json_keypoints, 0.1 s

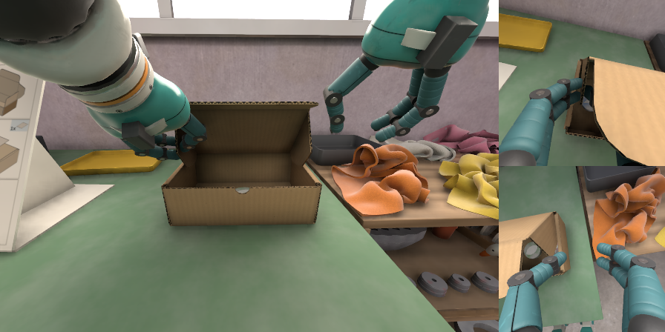R 465 -159 1006, 54 0 -84, -9 -99 -5, 43, tips 0 -31 145, 12 29 146, -12 29 146. L 486 111 969, 80 3 -59, 12 -99 11, 0, tips 0 8 144, 12 -6 146, -12 -7 147. Base. Head 0 22. Camera 199 -1 1050, 93 0 -37, 0 -100 0
{"right": {"points": [400.9, -158.4, 1107.3, 468.0, -127.2, 1007.6, 462.5, -190.4, 1004.3], "thumb": [0.0, -31.2, 145.2], "index": [11.5, 29.4, 146.4], "middle": [-11.5, 29.4, 146.4]}, "left": {"points": [389.1, 107.1, 1040.3, 486.9, 101.4, 970.3, 484.5, 121.1, 968.1], "thumb": [0.0, 8.2, 144.3], "index": [11.5, -5.8, 145.7], "middle": [-11.5, -7.1, 146.9]}, "base": [0.0, 0.0, 0.000], "head": [-0.001, 0.381]}

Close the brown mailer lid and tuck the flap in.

{"right": {"points": [422.9, -139.2, 1140.5, 480.7, -116.7, 1032.8, 459.7, -178.5, 1028.4], "thumb": [0.0, -32.1, 145.2], "index": [11.5, 29.8, 146.3], "middle": [-11.5, 29.9, 146.4]}, "left": {"points": [390.0, 107.6, 1038.7, 487.3, 101.6, 968.0, 484.9, 121.6, 965.9], "thumb": [0.0, -5.9, 137.0], "index": [11.5, 5.0, 141.1], "middle": [-11.5, 7.0, 139.9]}, "head": [0.002, 0.381]}
